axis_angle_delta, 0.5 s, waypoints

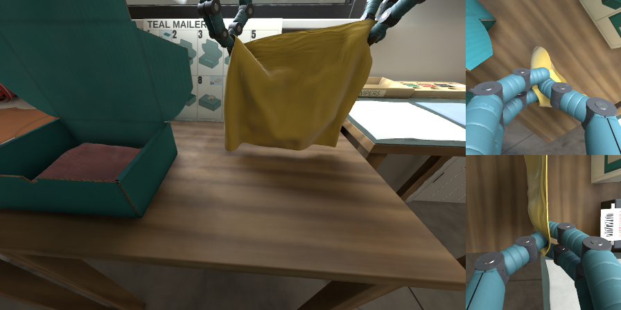R 461 -310 242, 7 29 -96, 96 -29 -1, 0, tips 0 -4 145, 12 5 147, -12 1 146. L 533 -84 227, 0 0 -100, 47 -88 0, 0, tips 0 3 142, 12 -2 144, -12 -6 145. Base. Head -12 38. Camera 190 -18 241, 77 -16 -61, -21 -98 0

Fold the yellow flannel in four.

right position: -1.8 -0.7 -2.8; rotation: -0.98 0.22 0.04 1.8; thumb: 0.0 2.2 -1.4; index: 0.0 -1.9 -1.0; middle: 0.0 -1.8 -1.0
left position: -1.7 -0.7 -2.9; rotation: 0.37 -0.07 -0.93 1.6; thumb: 0.0 -1.4 -0.8; index: 0.0 1.0 -0.5; middle: 0.0 1.4 -0.7
base: 0.0 0.0 0.0
